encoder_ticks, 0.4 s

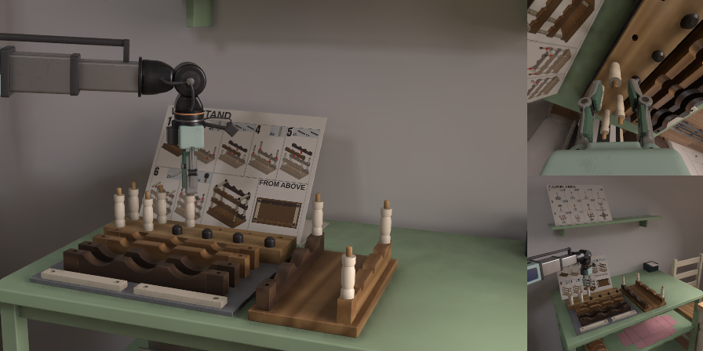R joints -30 87 112 104 0 -87 -5, 635 334 934, 0 0 -100, 57 -82 0, 40. Torso joints 707. Camera 1332 -1122 1336, -33 92 -23, 94 34 1
1709,3039,112,104,2047,1056,1993,40,707

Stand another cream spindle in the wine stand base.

1708,2984,115,107,2044,1109,1994,40,707
